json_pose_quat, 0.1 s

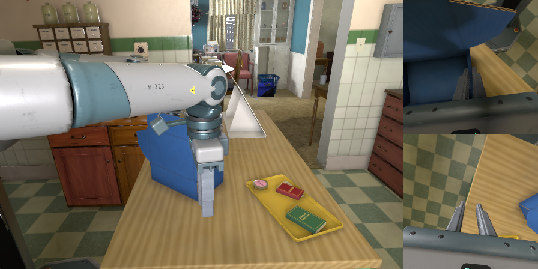R 653 -388 172, 0 0 -100, -1 100 0, 29. L 560 54 66, -27 -20 -94, -68 73 4, 9. Base. Camera 585 -827 523, 13 91 -39, 99 -16 -3
{"right": {"position": [0.653, -0.388, 0.172], "rotation": [0.001, 0.006, -1.000, -0.001], "gripper": 0.029}, "left": {"position": [0.560, 0.054, 0.066], "rotation": [0.163, 0.364, -0.916, 0.046], "gripper": 0.009}, "base": [0.000, 0.000, 0.000]}

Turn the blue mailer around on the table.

{"left": {"position": [0.560, 0.036, 0.065], "rotation": [0.159, 0.544, -0.821, 0.075], "gripper": 0.007}}
